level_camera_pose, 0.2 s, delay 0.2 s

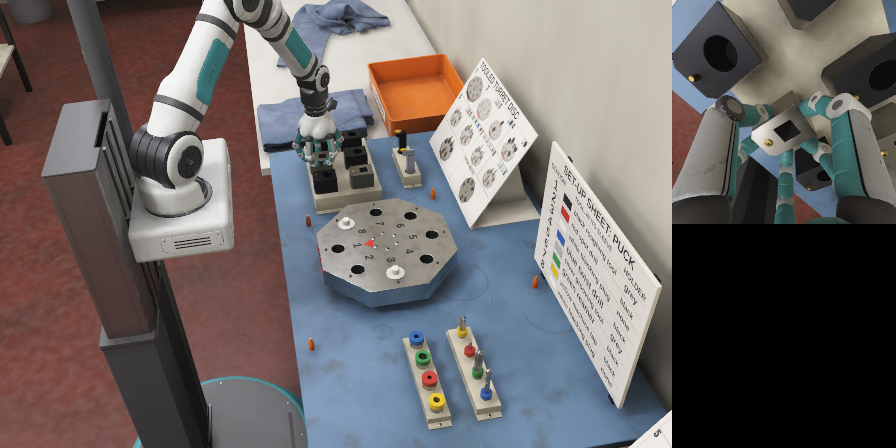R -116 1103 1618, -1 100 0, 15 0 -99, 42, tips 0 -32 146, 37 -11 146, 15 24 145, -14 24 145, -36 -11 145. Base. Camera 1192, -4 64 77, 100 6 0
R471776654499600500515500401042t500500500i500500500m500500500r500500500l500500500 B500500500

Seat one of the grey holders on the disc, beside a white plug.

R471767655499600500515500401027t500521490i472508487m490476487r508476487l527508488
